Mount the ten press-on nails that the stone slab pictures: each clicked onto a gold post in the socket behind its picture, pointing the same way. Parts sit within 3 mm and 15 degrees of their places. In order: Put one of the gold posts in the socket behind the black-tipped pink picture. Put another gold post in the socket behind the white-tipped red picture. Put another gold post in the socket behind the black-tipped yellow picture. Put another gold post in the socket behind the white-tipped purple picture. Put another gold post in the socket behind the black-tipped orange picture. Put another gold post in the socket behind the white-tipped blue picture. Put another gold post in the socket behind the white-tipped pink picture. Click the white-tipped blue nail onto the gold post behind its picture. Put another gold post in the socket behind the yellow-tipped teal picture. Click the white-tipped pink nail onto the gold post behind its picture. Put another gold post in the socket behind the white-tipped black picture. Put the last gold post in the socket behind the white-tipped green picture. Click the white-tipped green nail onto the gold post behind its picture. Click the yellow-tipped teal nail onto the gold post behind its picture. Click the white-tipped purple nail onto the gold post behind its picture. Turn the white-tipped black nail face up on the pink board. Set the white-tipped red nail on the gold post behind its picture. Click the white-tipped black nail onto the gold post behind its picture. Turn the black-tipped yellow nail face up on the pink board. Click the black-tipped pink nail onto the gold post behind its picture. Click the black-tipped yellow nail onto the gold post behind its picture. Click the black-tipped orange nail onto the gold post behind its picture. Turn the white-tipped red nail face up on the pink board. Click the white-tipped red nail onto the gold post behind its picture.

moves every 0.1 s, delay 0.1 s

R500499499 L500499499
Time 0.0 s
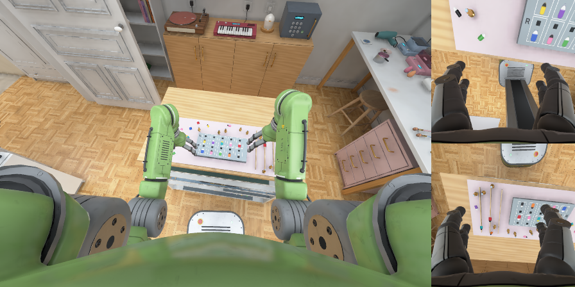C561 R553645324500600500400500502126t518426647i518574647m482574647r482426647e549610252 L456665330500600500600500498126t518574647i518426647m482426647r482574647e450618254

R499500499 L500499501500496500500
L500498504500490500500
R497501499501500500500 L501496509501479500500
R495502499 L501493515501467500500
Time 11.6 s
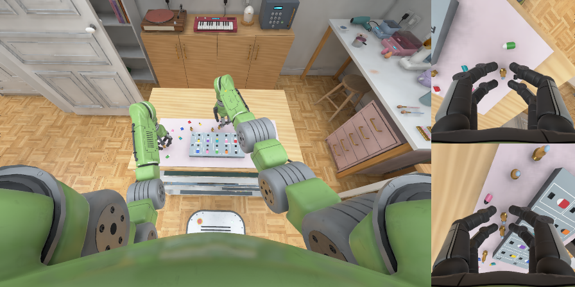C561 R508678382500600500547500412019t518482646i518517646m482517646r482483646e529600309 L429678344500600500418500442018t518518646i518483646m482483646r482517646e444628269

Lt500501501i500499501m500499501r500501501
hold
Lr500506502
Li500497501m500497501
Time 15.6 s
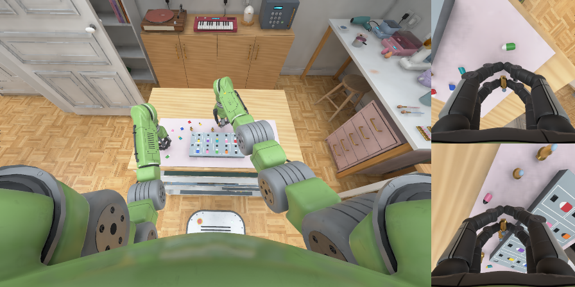C561 R508680382500600500551500414000t518495646i518508646m482512647r482488647e529603308 L429680344500600500419500442000t518507646i518494646m482489647r482513647e445628269

R511485486502529503500 L521485498502506499500
R514495483502539504500 L530494497503509499500
R516500482502544505500 L540499497504513498500
R516500482502546506500 L547499498505515498500
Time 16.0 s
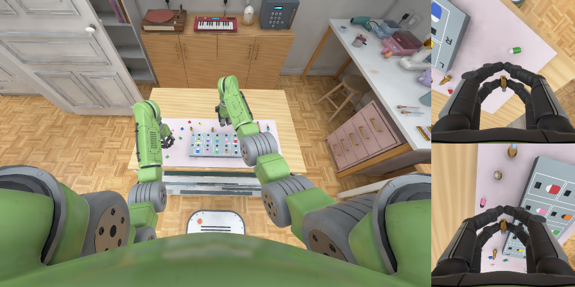C561 R511674378497600504515504401000t518495646i518508646m482512647r482488647e533610300 L437674344501600503414503449000t518507646i518494646m482489647r482513647e447628267

R516500481501546506500 L552500497506517498500
R516500482501546507500 L554500497506517498500
R515500482500546508500 L555500497506517498500e509503491
R515500481500546509500 L553499497507517498500e508501492
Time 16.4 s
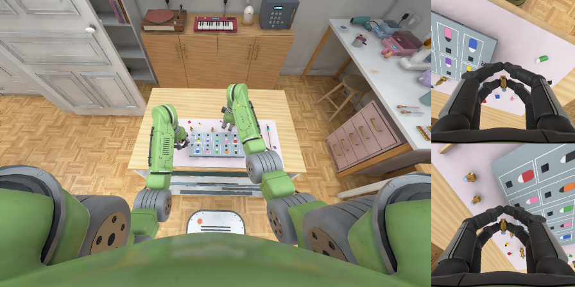C561 R517674371493599510452505412000t518495646i518508646m482512647r482488647e538620289 L457674343505599509405507470000t518507646i518494646m482489647r482513647e450630262

R515499482499545509500 L551499497507517499500
R515502482499545510500 L546501497506515499500
R514508483498544510500 L539508498505512499500
R513515484498539509500 L529514498504509499500
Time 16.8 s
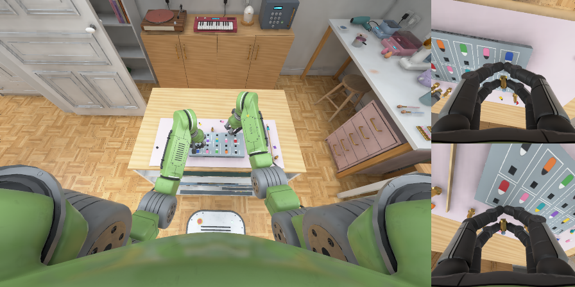C561 R524675363487598517406494466000t518495646i518508646m482512647r482488647e543629276 L480675343509598517401510496000t518507646i518494646m482489647r482513647e454631260

R509516489498529507500 L519516499503506500500
R505513492499518505500 L510513499502504500500
R502506496 L504507499
hold
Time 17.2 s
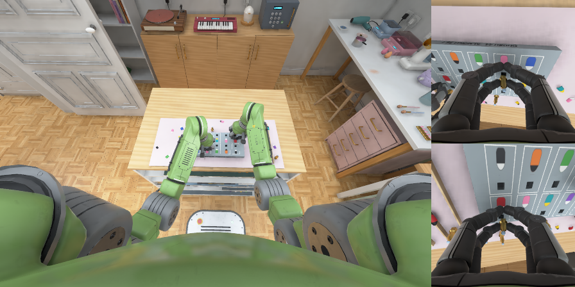C561 R527680359485597520401484502000t518495646i518508646m482512647r482488647e545632271 L487681343510598520401510504000t518507646i518494646m482489647r482513647e455633259

R500499499500500500500
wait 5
Rt500503499
R499499500
hold
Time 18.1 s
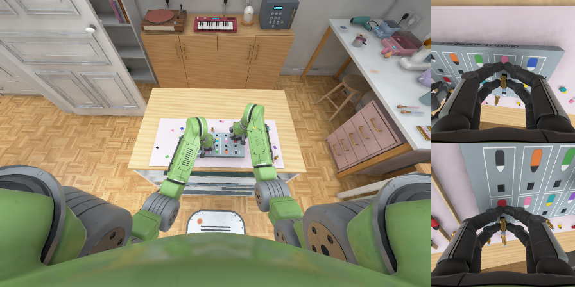C561 R527681359485597520401484503000t518495646i518508646m482512647r482488647e545632271 L487681343511597520401510504000t518507646i518494646m482489647r482513647e455633259

Ri500496498
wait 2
R499499499 L500499499
R498500499
R498502500 L499501499
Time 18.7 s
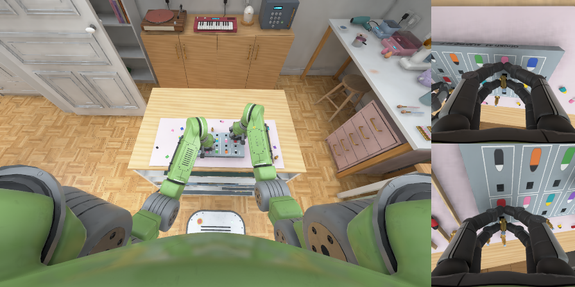C561 R527681359485597520401484503000t518495646i518508646m482512647r482488647e545632271 L487681343511597520401510504000t518507646i518494646m482489647r482513647e455633259

R500504499 L499503498
R501503497t500502499i500497499 L499503497
R502502495 L498501496
R503500495 L497500495
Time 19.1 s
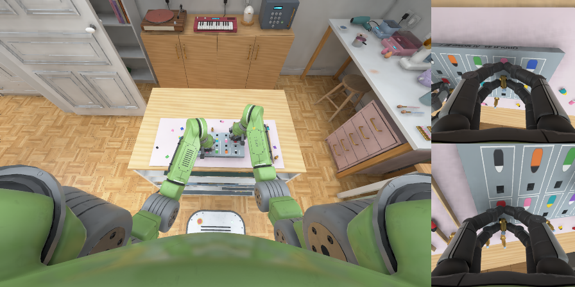C561 R527682359485597520401484503000t518495646i518508646m482512647r482488647e545633270 L487682342511597520401510504000t518507646i518494646m482489647r482513647e454634258

R503500496499500499500 L497500495
R501499499495501496500 L499500498495499504500
R498499502490501492500 L501499502490498509500
R497499505487501490500 L503499505487499511500
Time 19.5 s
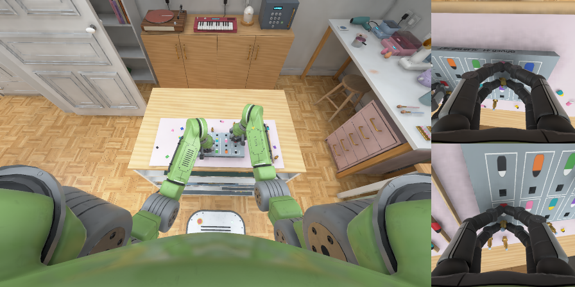C561 R528682359490599514401490504000t518495646i518508646m482512647r482488647e544631275 L486682342505599514400505503000t518507646i518494646m482489647r482513647e456632262

R496500506486501490500 L504500506487499511500
R496500504491501493500 L503501504491499507500
R497500502 L503500502
hold
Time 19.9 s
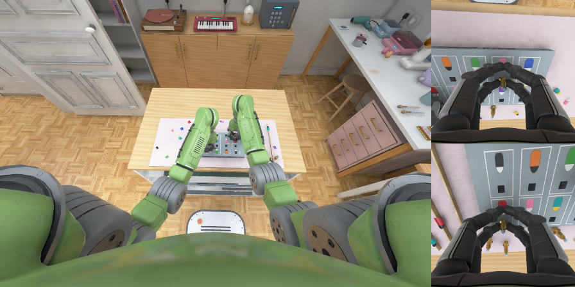C561 R527683359500600500400500506000t518495646i518508646m482512647r482488647e540626282 L487682342495600501400495502000t518507646i518494646m482489647r482513647e461628270

L500499498
hold
hold
hold
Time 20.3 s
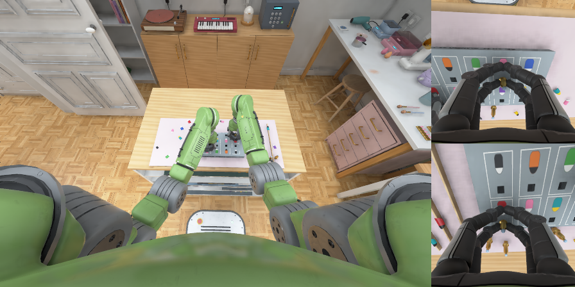C561 R527682360500600501400500506000t518495646i518508646m482512647r482488647e540626284 L488682343495600501400495502000t518507646i518494646m482489647r482513647e461628272

hold
hold
hold
R499500499 L500500499
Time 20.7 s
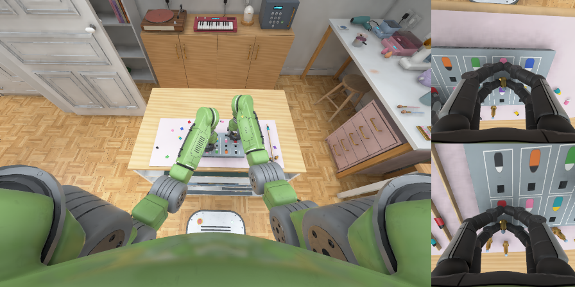C561 R527683360500600501400500506000t518495646i518508646m482512647r482488647e540626283 L488682343495600501400495502000t518507646i518494646m482489647r482513647e461628271

R499502500 L501502499
R499503500t500499499i500500499m500496498r500504498 L501503500t500501499i500500499m500504498r500496498
R500503499t500492500i500506500m500502499r500498499 L500503499t500507500i500493500m500498499r500501499
R500502499t500487500i500509500m500505499r500495499 L500502499t500510501i500489501m500494500r500504500
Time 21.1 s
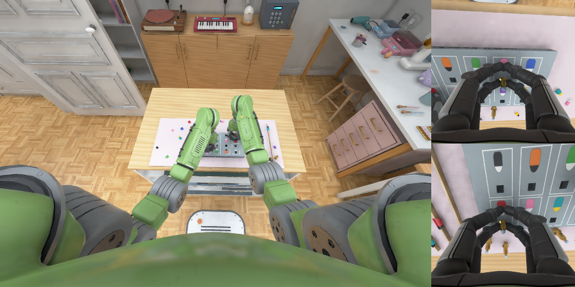C561 R526684360500600501400500506000t518493646i518509646m482512647r482487647e540626284 L488683343495600501400495502000t518509646i518493646m482489646r482514647e461628271

Ri500509501m500506500r500495500 Lm500493500r500504500
R500499499r500495500 Lr500504500
R500496499t500498500i500502500r500498500 L499496499m500498500r500502500
R501486501m500501500 L499487499i500498500
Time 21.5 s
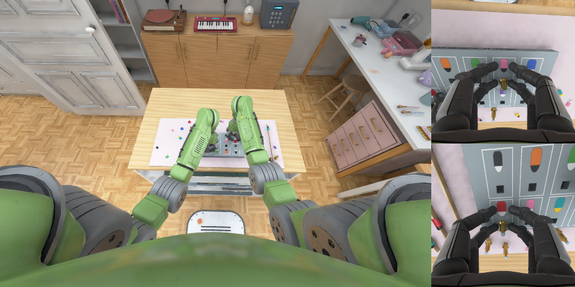C561 R526684360500600501400500506019t518482646i518517646m482517646r482483646e540626283 L488684343495600501400495502017t518517647i518484647m482482646r482517647e461628271

R502477503 L499477500500501500500
R505475507500501500500 L497475502500502500500
R508480511i500501500m500501500r500499500 L492479507500505500500t500501500i500499500
R511487517499502500500 L481488517500511499500m500499500
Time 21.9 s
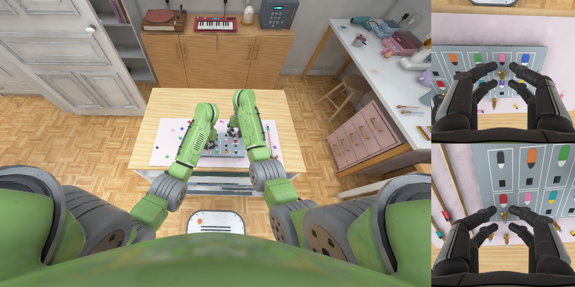C561 R528675363500600501400500507019t518482646i518517646m482518646r482482646e541622287 L486675345495600502400495505019t518517647i518482647m482482646r482518647e461625273

R513495520499503500500 L470495528500517498500
R515499522500503500500 L460500537501522497500
R514500521500503500500 L456500542502525497500
R512500518 L456499541502526497500
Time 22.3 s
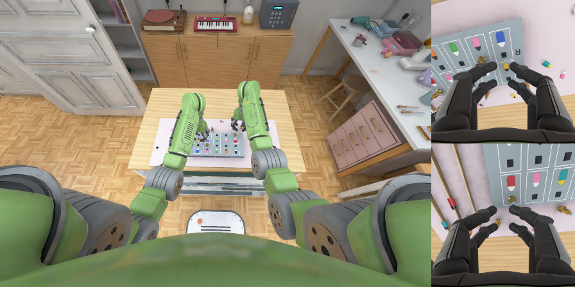C561 R533674371500600500401500510020t518482646i518518646m482518647r482482646e542619293 L474674356499600503404499529020t518518647i518482647m482481646r482518647e458623278

R510501513500502500500 L460499536502523498500
R507506508 L471504526502517499500
R504510504501501499500 L482509516502511500500
R502508501 L492508507
